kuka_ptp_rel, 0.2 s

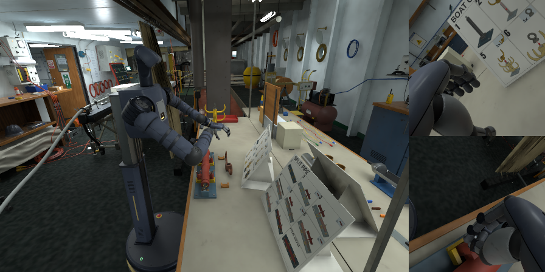R joints 51 8 -85 94 78 -65 -49, 299 130 81, 0 0 -100, -60 80 0, 0, tips 15 45 123, 26 47 123, 4 59 124, -12 52 121, -28 53 109. L joints -1 71 -32 128 -6 -46 67, 471 310 153, 40 9 -91, -91 16 -38, 63, tips 15 -8 124, 20 -86 125, 4 -86 125, -12 -87 121, -27 -88 110. Torso joints 789. Base. Camera 469 -1066 708, -10 92 -37, 100 9 -3

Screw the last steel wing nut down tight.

R: PTP_REL {A1 -0.38, A2 0.48, A3 0.06, A4 0.93, A5 -1.41, A6 0.82, A7 2.36}
R: GRIP(0.5)
R: SET_thumb({thumb_x -0.3, thumb_y -6.4, thumb_z 4.2})
R: SET_index({index_x 0.4, index_y 4.6, index_z 2.7})
L: PTP_REL {A1 -0.06, A2 0.05, A3 0.03, A4 0.03, A5 -0.04, A6 0.02, A7 0.07}
L: GRIP(64.0)
